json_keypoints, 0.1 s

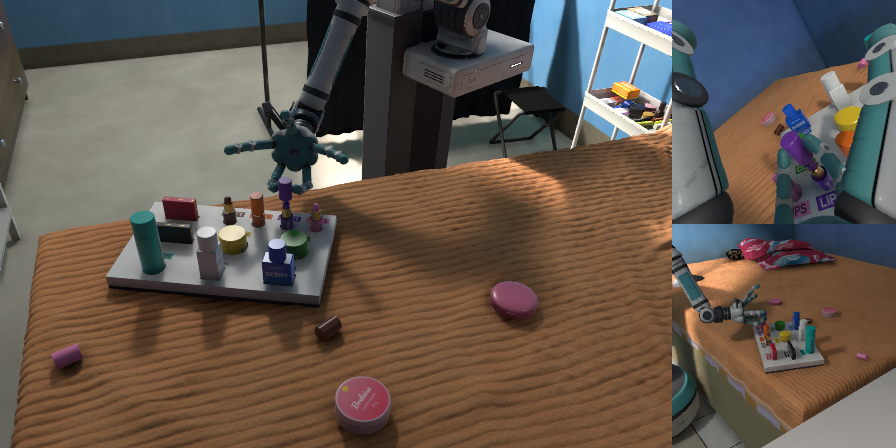R 278 -721 797, 71 -71 -1, -2 0 -100, 107, tips 0 -119 127, 112 -36 129, 19 27 146, -19 26 146, -111 -36 129. Base. Camera 1111 -1251 1398, -63 50 -59, 62 79 1
{"arm": {"points": [193.3, -636.7, 798.0, 279.5, -721.2, 860.0, 277.1, -721.5, 733.0], "thumb": [0.0, -119.1, 126.7], "index": [112.2, -36.2, 129.0], "middle": [19.0, 26.6, 146.3], "ring": [-19.4, 26.4, 146.3], "little": [-111.4, -36.1, 129.5]}, "base": [0.0, 0.0, 0.000]}

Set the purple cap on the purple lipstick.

{"arm": {"points": [193.1, -636.1, 784.9, 279.6, -720.3, 844.8, 276.6, -721.3, 722.2], "thumb": [0.0, -119.9, 126.1], "index": [112.1, -36.2, 129.1], "middle": [14.5, 25.6, 145.6], "ring": [-14.6, 25.9, 145.2], "little": [-110.9, -36.1, 129.9]}, "base": [0.0, 0.1, 0.000]}
